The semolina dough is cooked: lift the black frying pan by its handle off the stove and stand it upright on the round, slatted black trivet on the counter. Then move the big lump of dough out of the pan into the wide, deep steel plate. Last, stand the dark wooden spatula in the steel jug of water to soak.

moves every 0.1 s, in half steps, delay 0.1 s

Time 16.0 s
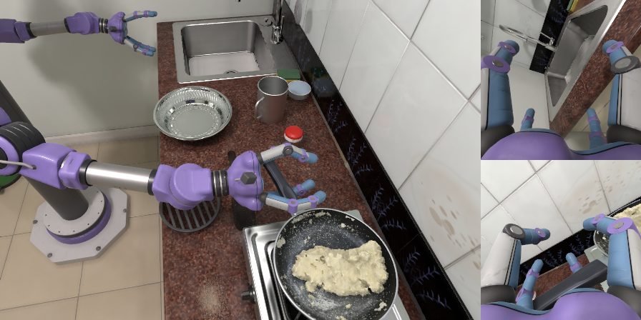C551 R541638358599497513506597477060t500458679i570500679m493538685r429496679 L406681580598520510503531405196t500610679i610500679m500390679r390500679

R411498536489484496500
R411496547489484496500
R417494559489488496500
R424496569
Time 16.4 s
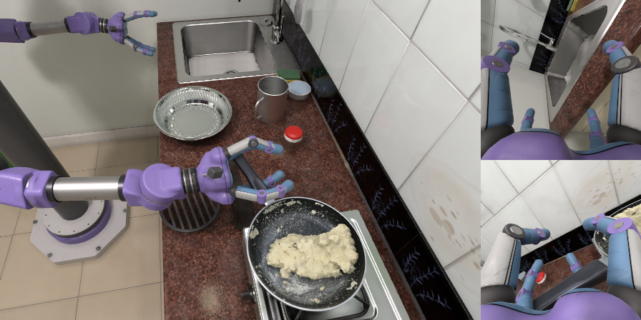C551 R523639365597497523508597478061t500458679i570500679m493538685r429496679 L406681580598520509503531405196t500610679i610500679m500390679r390500679

R432500579488498497500
R439502584487502495500
R441500584486504493500
R437500579488506492500
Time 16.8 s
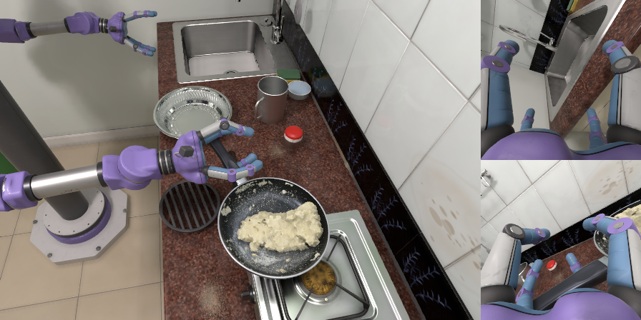C551 R507641381597497522508597478061t500458679i570500679m493538685r429496679 L406681580598520510503532405196t500610679i610500679m500390679r390500679

R430498573489504494500
R422498566489502496500
R417502559488502497500
R415508554
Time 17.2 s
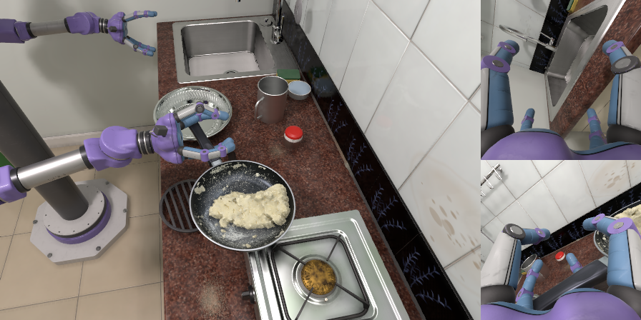C551 R492643395598497519507597478061t500458679i570500679m493538685r429496679 L406681580598520510503532405196t500610679i610500679m500390679r390500679

R414516548
R414524543
R416536538
R422546531489496494500
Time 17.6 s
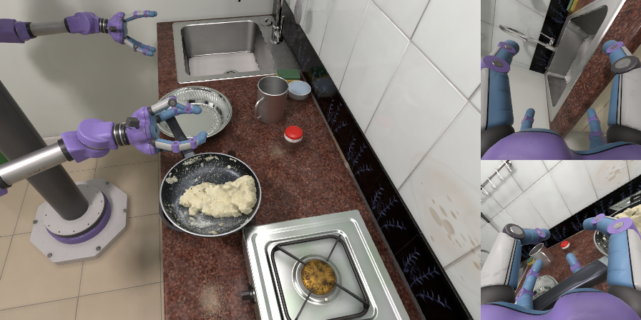C551 R473648404598498518506597478061t500458679i570500679m493538685r429496679 L406681580598520510503532405196t500610679i610500679m500390679r390500679

R428558526487498495500
R436562524487500495500
R446558522
R455552518487502495500
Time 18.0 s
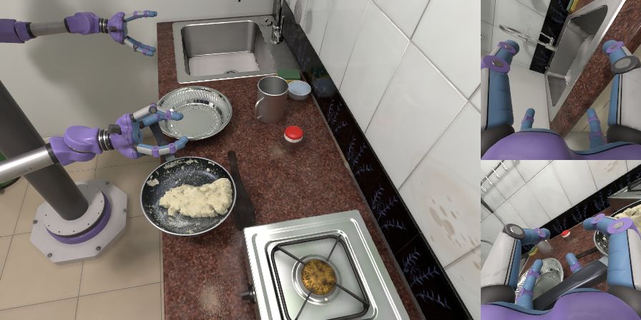C551 R459660410598497518507597478061t500458679i570500679m493538685r429496679 L406681580598520510503532405196t500610679i610500679m500390679r390500679

R465542514487502495500
R473530512
R485514507
R495504502488500497500
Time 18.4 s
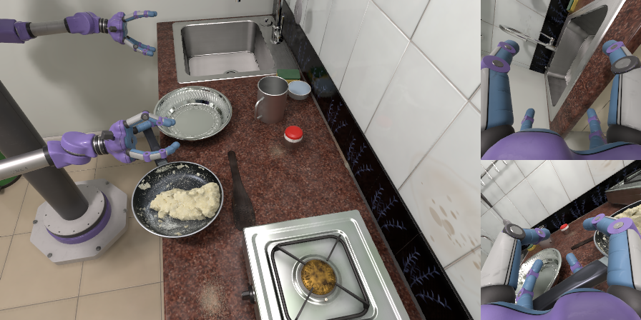C551 R452669412599497516507597477061t500458679i570500679m493538685r429496679 L406681580598520510503532405196t500610679i610500679m500390679r390500679

hold
hold
hold
hold
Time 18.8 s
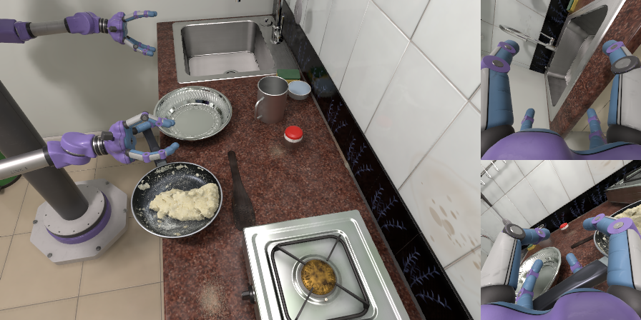C551 R451669413599497516507597477061t500458679i570500679m493539685r429496679 L406681580598520510503532405196t500610679i610500679m500390679r390500679

R499494498487500495500
hold
hold
hold
R501502502490498493500
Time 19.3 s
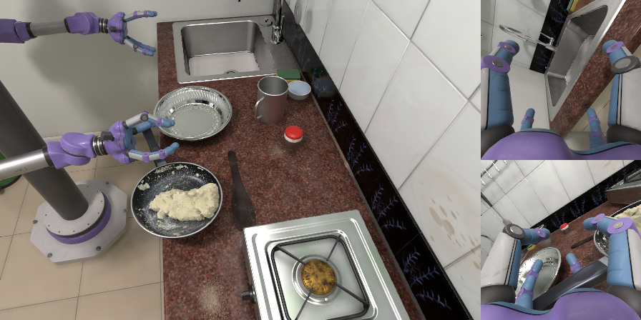C551 R451669412599497516507597477061t500458679i570500679m493539685r429496679 L406681580598520510503532405196t500610679i610500679m500390679r390500679

R500512504
R499516503490498493500
R499514503490498493500
R498512501
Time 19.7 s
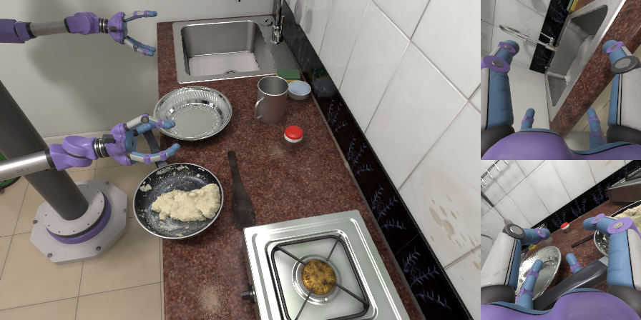C551 R451671413598495517509597479061t500458679i570500679m493539685r429496679 L406681580598520510503532405196t500610679i610500679m500390679r390500679

R498510501
R500508500
R500508500
hold
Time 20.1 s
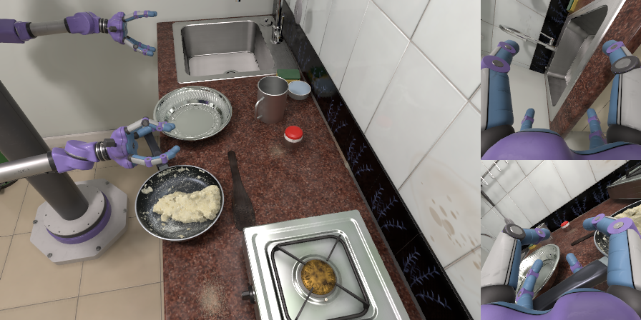C551 R451675413598494518510597480061t500458679i570500679m493539685r429496679 L406681580598520510503532405196t500610679i610500679m500390679r390500679

hold
hold
R500500500503500501500m504489498r501502500
R500500500506500504500m500499500r501500500
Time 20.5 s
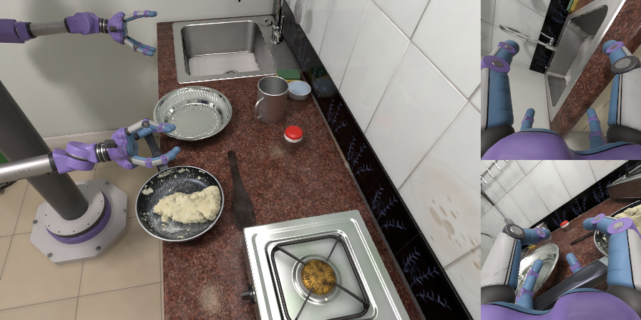C551 R451675413598494518510597479061t500458679i570500679m493538685r429496679 L406681580598520510503532405196t500610679i610500679m500390679r390500679

R499500498502500505500t500498500i502500500m499504500r498499500
R497502499504500509500t500495500i505500500m498507500r495499500
R496504500508498512500t500484500i511500500m502513497r489501500
R497504499510498513500t500475500i519500500m505527493r480502500
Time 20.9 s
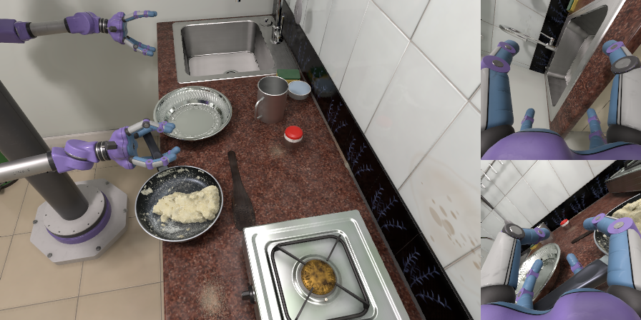C551 R451675413598497518505599486066t500456679i571500679m493541685r428496679 L406681580598520510503532405196t500610679i610500679m500390679r390500679

R497506497513498514500i513500500m506535492r486503500
R497504499515500513500t500487500i505500500m504524496r495502499
R497502499514500511500i496500500m502510499r505502499
R497502497511500510500i492500500m501499501r508501499
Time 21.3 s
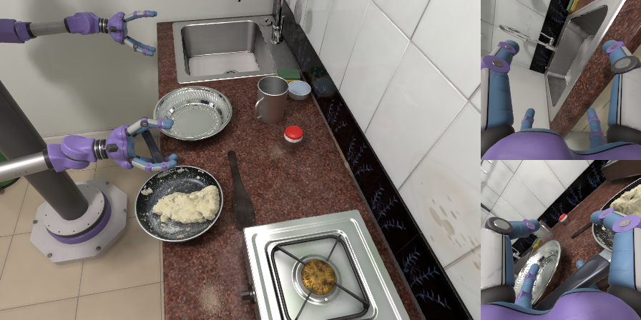C551 R451676413598505519496600495120t500432679i586500679m499571678r412499679 L406681580598520510503532405196t500610679i610500679m500390679r390500679

R485500491508500507500i490500500m501497501r509501500
R471498485502500504500i490500500r509500500
R455500474i490500500r510500500
R444498468498500501500r508500500
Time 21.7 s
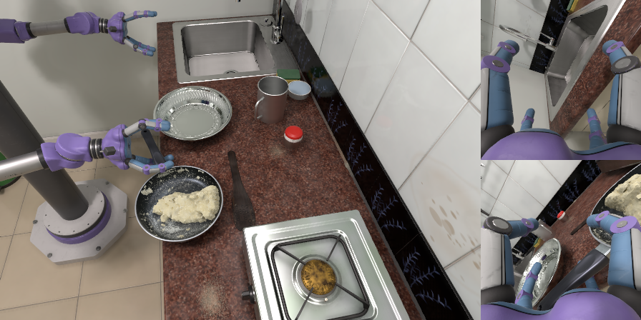C551 R447676411598509519491600501121t500430679i577500679m500571679r422500679 L406681580598520510503531405196t500610679i610500679m500390679r390500679

R439496466
R441494467501502502500
R449486466505506502500
R458476464510514502500
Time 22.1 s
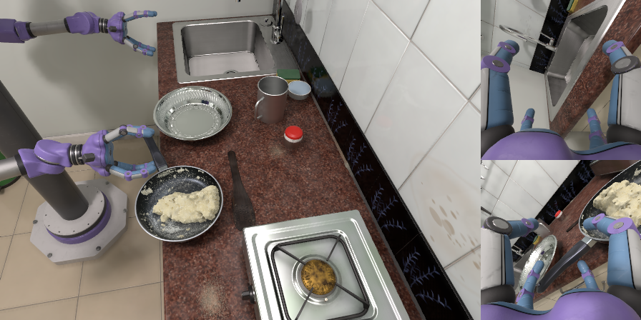C551 R435676404598511519489599501121t500430679i570500679m500570679r429500679 L406681580598520509503531405196t500610679i610500679m500390679r390500679

R468470464514522502500
R479468468515526504500
R490480478511518504500
R498492490
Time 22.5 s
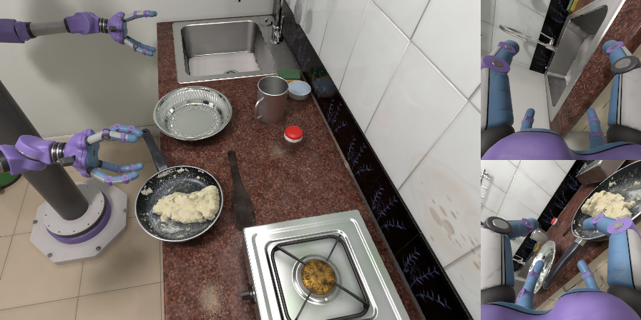C551 R428670397599513508487598511121t500430679i570500679m500570679r430500679 L406681580598520510503532405196t500610679i610500679m500390679r390500679

R500498496502504499500
hold
hold
R500488489508512503500t500488500i512500500m500512500r488500500
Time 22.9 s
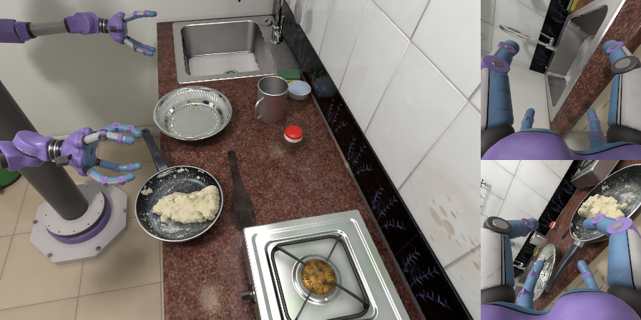C551 R428669395599513505486598514121t500430679i570500679m500570679r430500679 L406681580598520510503532405196t500610679i610500679m500390679r390500679

R496478477519524507500t500487500i513500500
R497474475523528512500m500511500r489500500
R502478475525528511500
R508480479525528511500
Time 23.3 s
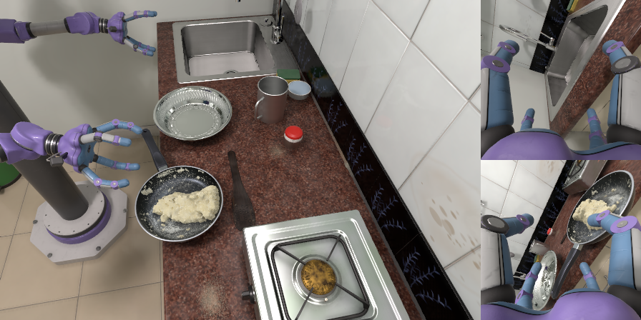C551 R427666391598518494484595526143t500418679i581500679m500581679r419500679 L406681580598520510503532405196t500610679i610500679m500390679r390500679

R509480481525528511500
R511480482525528511500
R516480482525528511500
R519482485525528511500
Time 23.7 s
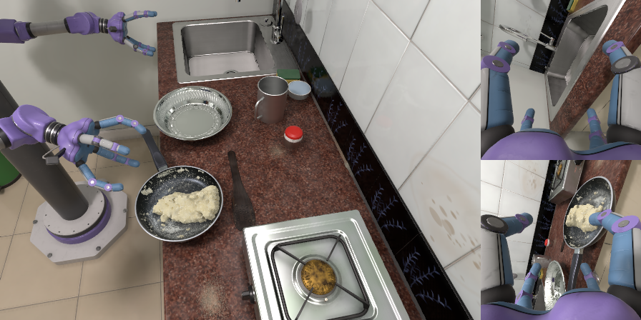C551 R429663387594528480484587546146t500417679i583500679m500582679r418500679 L406681580598520510503532405196t500610679i610500679m500390679r390500679

R520482486525528511500
R520484486526528510500
R524484485526526510500
R528488483526526510500
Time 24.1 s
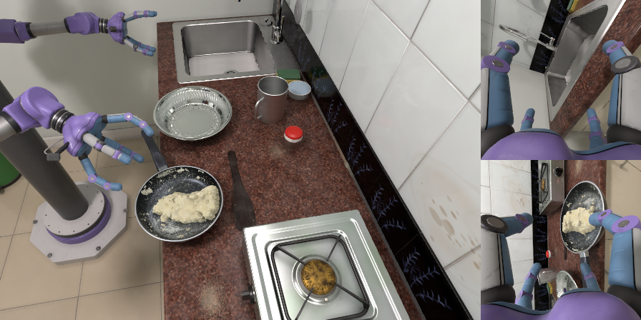C551 R433659384586540469488575565146t500417679i583500679m500582679r418500679 L406681580598520510503532405196t500610679i610500679m500390679r390500679

R528488483525526511500
R528490485525526511500
R529494482525526513500
R529496482525526513500
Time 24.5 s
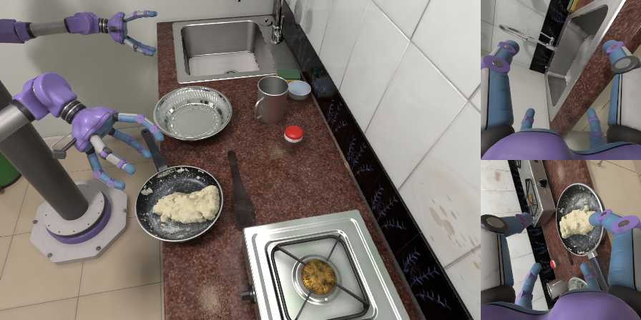C551 R439658380576553462496561579146t500417679i583500679m500582679r418500679 L406681580598520510503532405196t500610679i610500679m500390679r390500679

R529496482525524511500
R528498485525524513500
R528500485525524513500
R529500487527524512500
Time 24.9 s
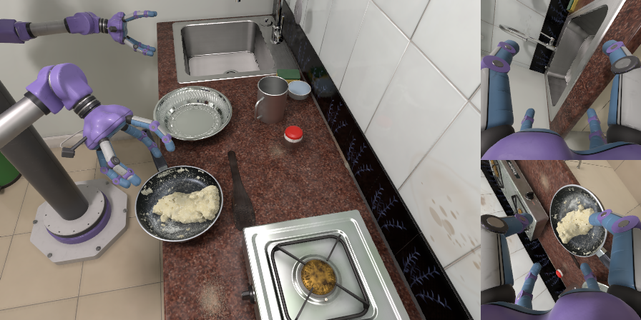C551 R444658377563567461507545589146t500417679i583500679m500582679r418500679 L406681580598520510503532405196t500610679i610500679m500390679r390500679

R528500485527524512500
R528502485525524513500
R527504486525524513500
R527504486527524512500
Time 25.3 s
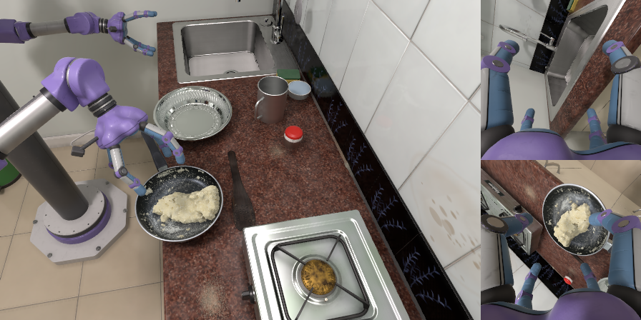C551 R450658374550580466519528594146t500417679i583500679m500583679r418500679 L406681580598520510503532405196t500610679i610500679m500390679r390500679

R528506485526524510500
R528510485526524510500
R527514486526524510500
R528518483525524511500
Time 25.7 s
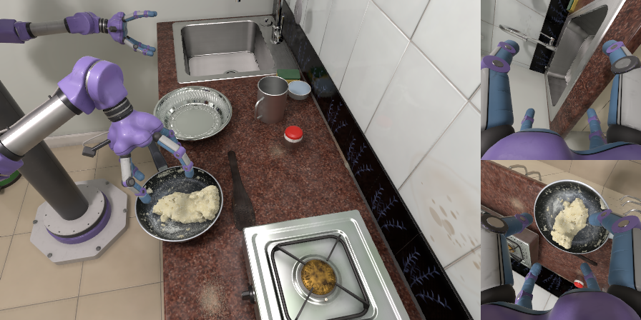C551 R455660372537590475534512593146t500417679i583500679m500583679r418500679 L406681580598520510503532405196t500610679i610500679m500390679r390500679

R528524483525524511500
R526528484525524511500
R521528484522522510500
R518524487519518507500
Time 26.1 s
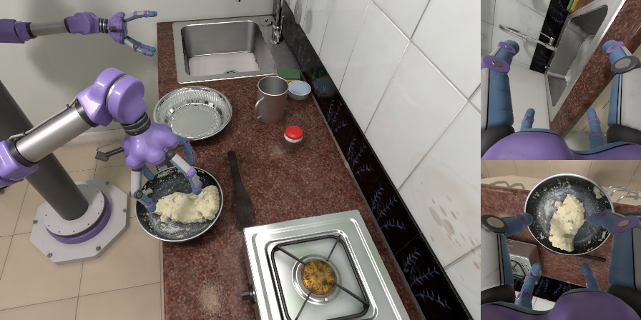C551 R461665369525596487550498586146t500417679i583500679m500583679r418500679 L406681580598520510503532405196t500610679i610500679m500390679r390500679

R514520492513514505500
R507512497507508501500
R504504498
hold
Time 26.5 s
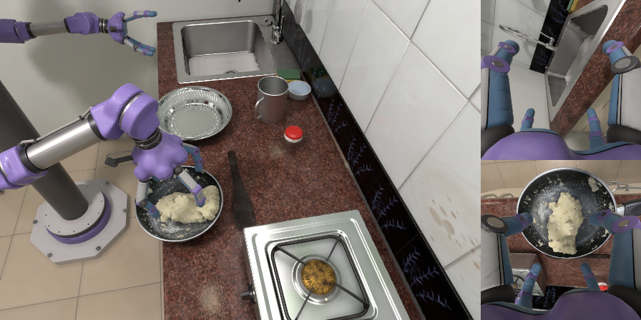C551 R464670367520598495559492580146t500417679i583500679m500583679r418500679 L406681580598520510503532405196t500610679i610500679m500390679r390500679

hold
hold
R506518499502504510500
R513538499506506519500
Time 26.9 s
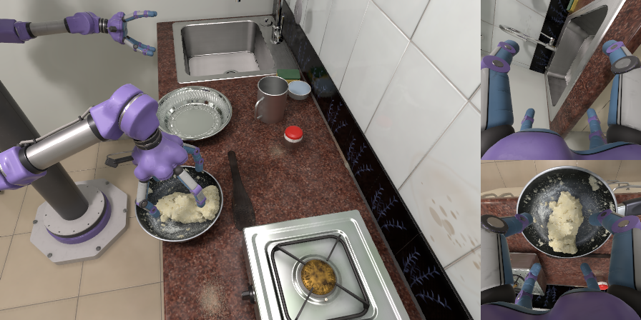C551 R464670367520598495559492580146t500417679i583500679m500583679r418500679 L406681580598520510503532405196t500610679i610500679m500390679r390500679

R516550502507506521500
R512546501505506520500
R508540503503504512500
R503532503501502506500
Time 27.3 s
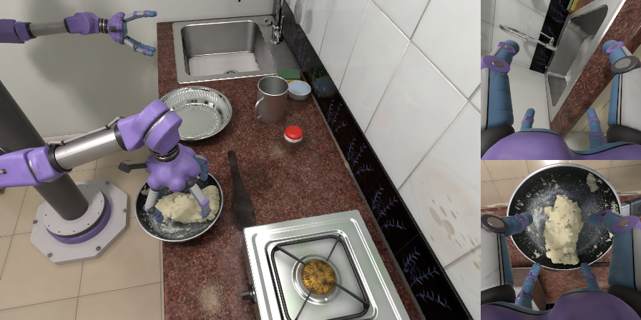C551 R466679367505600499564498577146t500417679i583500679m500583679r418500679 L406681580598520510503532405196t500610679i610500679m500390679r390500679

R500528500
R500526500
R500528500
R500524500
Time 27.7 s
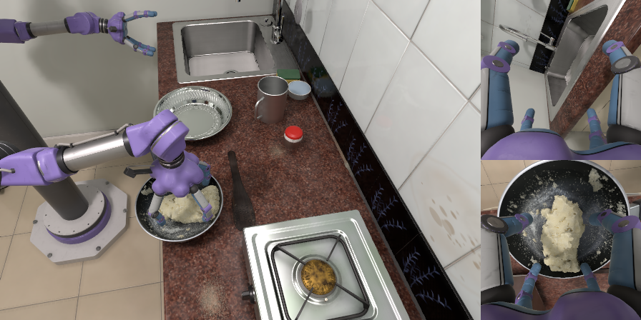C551 R466685367503600499564499577146t500417679i583500679m500583679r418500679 L406681580598520510503532405196t500610679i610500679m500390679r390500679

R501516502
hold
hold
hold
R499502498t500515500i488500500m500489500r512500500
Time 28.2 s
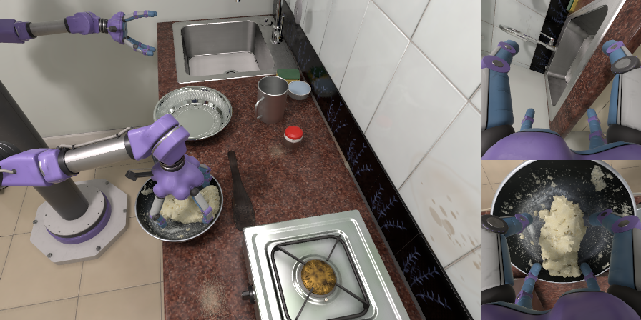C551 R466688367503600499564499577146t500417679i583500679m500583679r418500679 L406681580598520510503532405196t500610679i610500679m500390679r390500679

R500504500
R500504500i488500500m500489500r512500500
Rt500507500i488500500m500489500r512500500
R500502500t500510500i488500500m500488500r512500500
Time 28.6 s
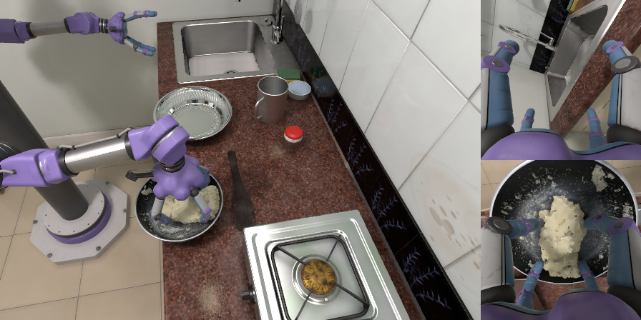C551 R466689367503600499564499577121t500432679i571500679m500572679r429500679 L406681580598520510503532405196t500610679i610500679m500390679r390500679

R500504500t500511500i488500500m500488500r512500500
Rt500512500i488500500m500488500r512500500
R499504498t500512500i488500500m500488500r512501500
R499506498t500513500i487500500m500500499r513501500
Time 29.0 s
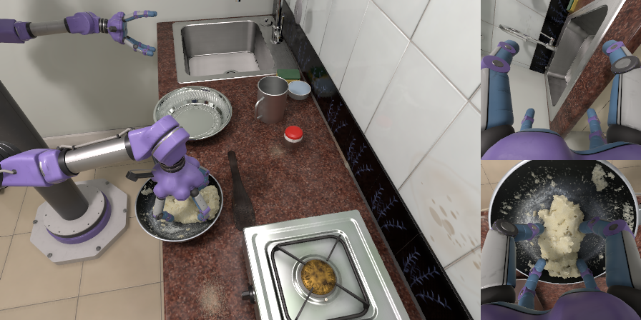C551 R466689367504600499564498577100t500444679i560500679m500564680r439499679 L406681580598520510503532405196t500610679i610500679m500390679r390500679

Rt500513500i491500500r500501500
Rt500513499i500500499r498501499
R500506500t500514499
Rt500505498i490500497m500493499r511501498
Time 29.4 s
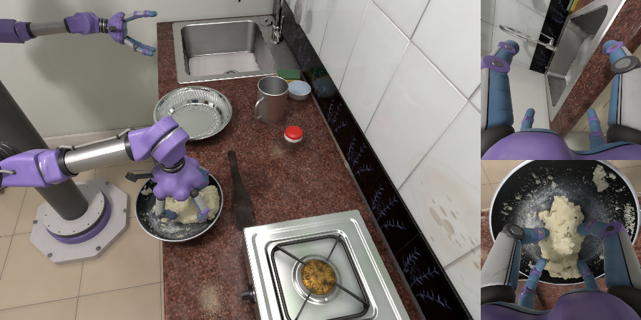C551 R466689367503600499564499577091t500457680i558500680m500567679r438499679 L406681580598520510503532405196t500610679i610500679m500390679r390500679

R501506502t500512494i473500493m500477496r527500494
R501506502t500521489i459499486m500462490r540500487
Rt500524488i460499484m499461488r539501485
R500506500t500521490i467500486m499467489r532501487
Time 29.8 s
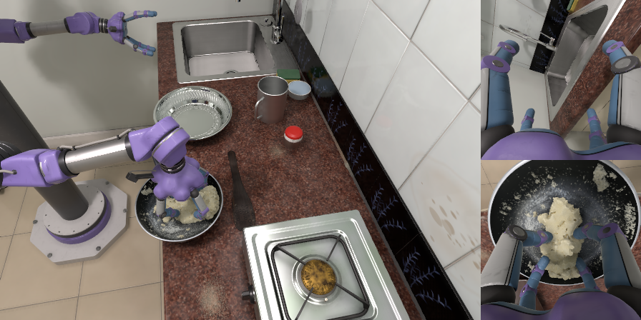C551 R466690367503600499564499577066t500468675i541500676m501553676r455498676 L406681580598520510503532405196t500610679i610500679m500390679r390500679

R500508500t500517493i473500488m499473491r527502490
Ri476500490m499476492
Rt500514494i477500490m499476492r523502491
Rt500515494i477500490m499476492r524502490
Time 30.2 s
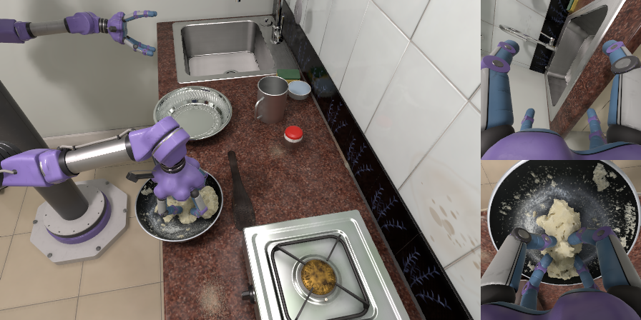C551 R466690367504600499564499577048t500476673i531500673m501543675r465498674 L406681580598520510503532405196t500610679i610500679m500390679r390500679

Rt500515493i477500489
Rt500515493i477500489m498476490r524502489
Rt500515493i477500489m498476490r524502489
Rm498476490
Rt500514493i478500489m498476490r523502489
Rt500515492i478500489m498476490r523502489
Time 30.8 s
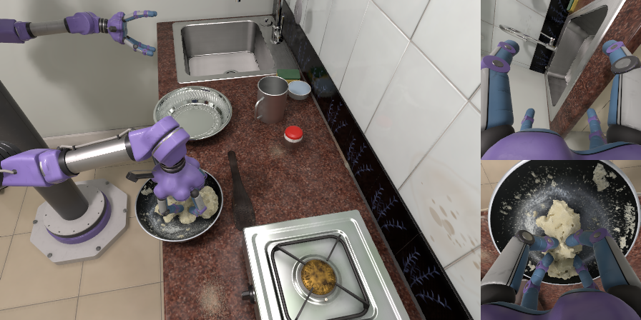C551 R466689367504600499564499577038t500482673i525500673m502539675r471498673 L406681580598520510503532405196t500610679i610500679m500390679r390500679

Ri478500489m498476490
R498504501i478500488r523502489
R498496501t500514492i478500488m498476489
R500484500t500514492i478500488r523502488
R500470500t500514492i478500488m498476489
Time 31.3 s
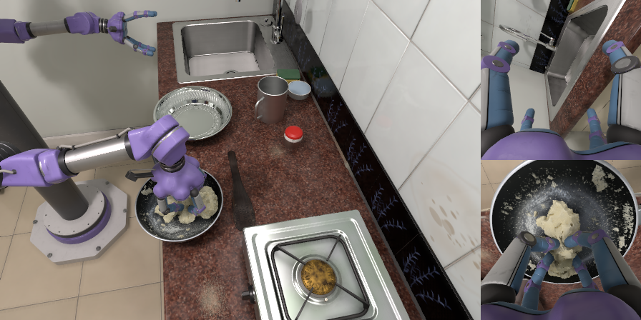C551 R466688367503600499564499577033t500484673i522500673m502536674r473498674 L406681580598520510503532405196t500610679i610500679m500390679r390500679

R498454501500500496500t500515491i478500487r523502487
R495444502498500490500i478500487m498476489r523502487
R489438500495500485500t500515491i478500487r523502487
R486440504495500480500
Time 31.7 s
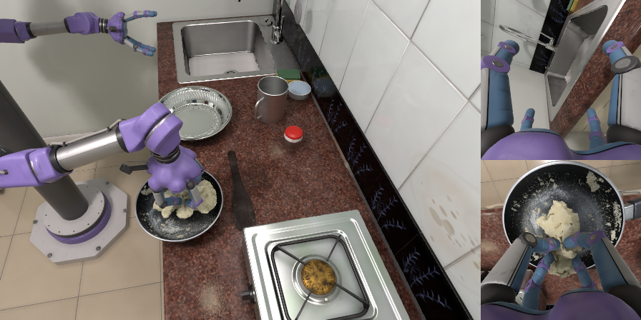C551 R465679367508600498564497577029t500486673i521500673m502534674r474498674 L406681580598520510503531405196t500610679i610500679m500390679r390500679

R486448504496500482500
R489460505498500486500t500515492i478499487m498477489r523502488
R495476502
R497490499t500515491m498477488r523502487
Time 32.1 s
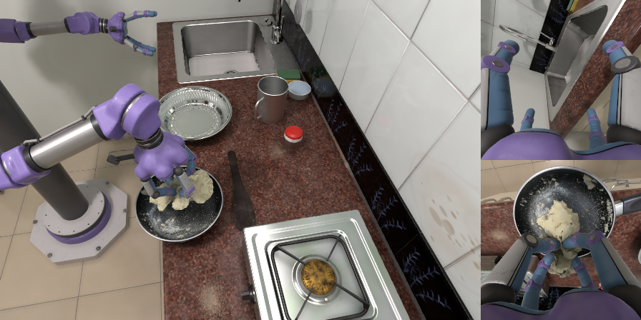C551 R463670368520598494563491577027t500487674i519501673m502533674r476498674 L406681580598520510503532405196t500610679i610500679m500390679r390500679

Rt500516490i477500486m498476488r524502486
Rm498476488
Rr524502486
R500490511502502499500i477499486m498476488
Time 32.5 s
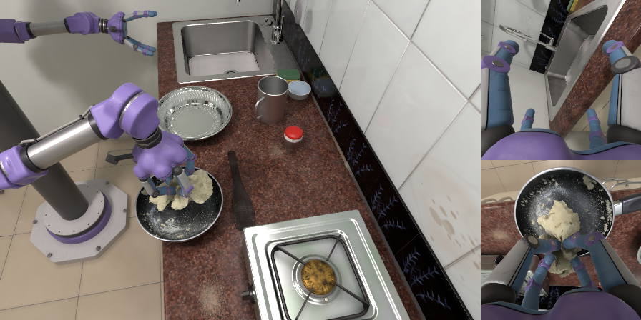C551 R463670368520598495563491577024t500489674i518501673m502532675r477498674 L406681580598520510503532405196t500610679i610500679m500390679r390500679

R501480530505508498500m498476488r524502486
R501470550508514499500t500515490i477499485
R503464565510520498500m498476487
R504462577512524497500i477499485
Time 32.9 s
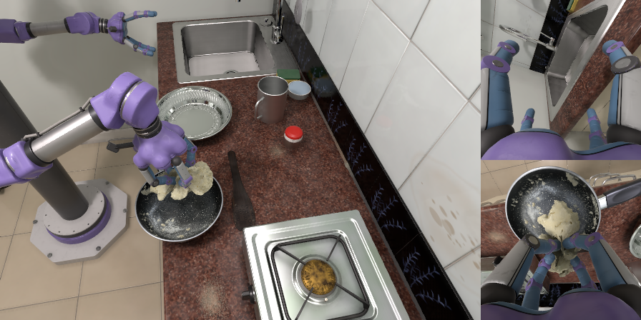C551 R463666375520598498569487572022t500489674i517501674m502531675r478498674 L406681580598520510503532405196t500610679i610500679m500390679r390500679

R503464589514526496500t500515490r524502485
R502472593513528494500
R501480596511528495500
R500490598512530497500t500515490m499476487
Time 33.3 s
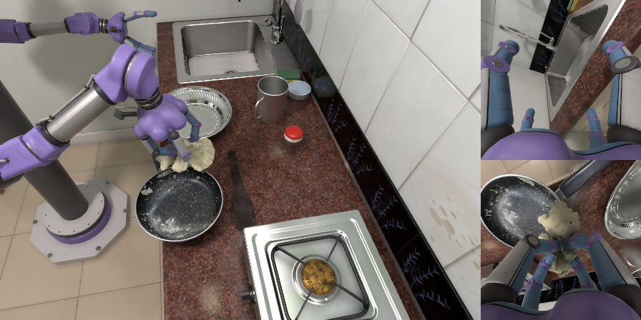C551 R464659394523597502581479555021t500490674i517501673m501530675r478497674 L406681580598520510503532405196t500610679i610500679m500390679r390500679

R499498599512530497500
R496504598512530497500
R494506599511530500500t500515490
R492510598512530501500i478499485
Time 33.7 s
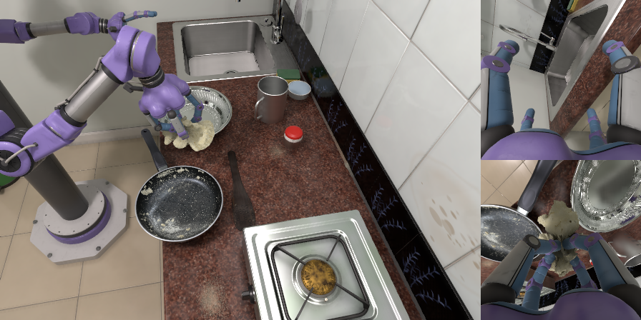C551 R463659415526596505590474534020t500490674i516501673m502530674r479497674 L406681580598520510503532405196t500610679i610500679m500390679r390500679

R492514598510530502500t500516490
R491518596511530504500
R490524594510530507500
R486532590510530507500i477498486m498476488r524503486
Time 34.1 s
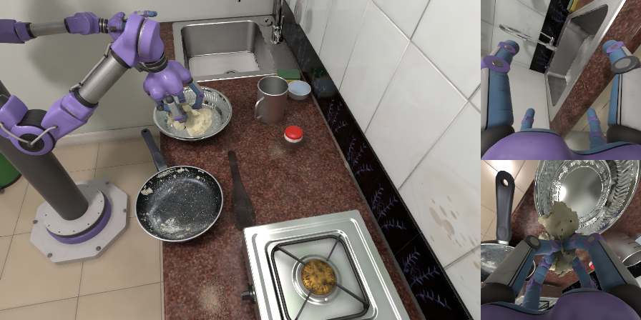C551 R461663435524597507596475511019t500491674i516502673m501530674r479497674 L406681580597520510503532405196t500610679i610500679m500390679r390500679

R485538588507530506500r524503485
R485540579507528506500i477498485m499476487
R487540567504524505500t500517490r524503485
R490540551503516503500t500516489i478498485
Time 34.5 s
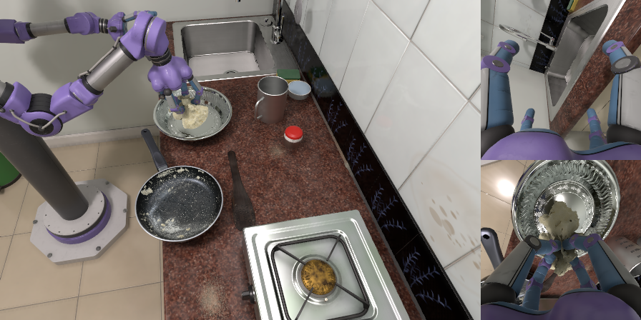C551 R458672453520598508597480489019t500490675i515502673m501529675r479497674 L406681580597520510503532405196t500610679i610500679m500390679r390500679

R496542535501510502500t500516490m499477488r523503486
R503542516i479498487m499478488r522503487
R508544507t500515491i480498488m499479489
R508544503501500497500t500514491i481498488m499480489r521503488
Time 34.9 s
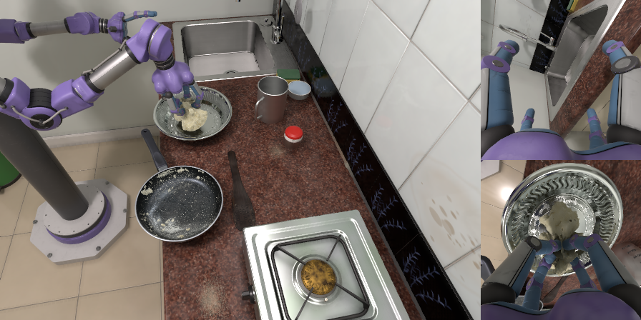C551 R457681459519598507597482483019t500490675i515502674m501529675r479497675 L406681580598520510503532405196t500610679i610500679m500390679r390500679

R508546503t500514491i482498489m499481490r520503489
R508542503t500513492i483498490m499482491r519503490
R508534503t500512493i484498491m499483492r517503490
R504524500i485498492m499484493r516503491
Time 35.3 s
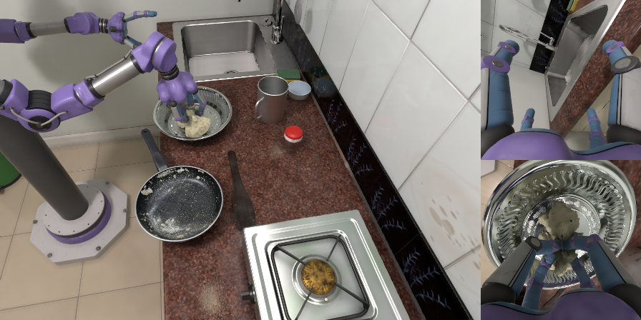C551 R459690460520598507597482483020t500490676i515502674m501529675r479497675 L406681580598520510503532405196t500610679i610500679m500390679r390500679

Rt500511494i486498492m499485493
R499516498r515503492
Rt500510494i487497493m499486493r514503493
Rt500509495i488497494m499486494r513503494
Ri489497494m499487494r512503494
R500498500500500500500t500508495m499488495
